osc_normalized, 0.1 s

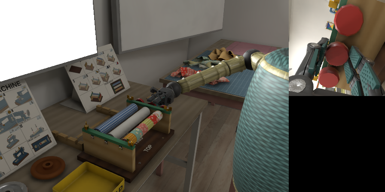R 609 -75 850, -11 99 0, 1 0 -100, 45. Base. Camera 19 851 1394, 52 -75 -41, -81 -59 4

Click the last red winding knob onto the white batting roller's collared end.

[0.000, 0.012, -0.002, 0.000, 0.000, 0.000, 0.36, 0.000, 0.000, 0.000]
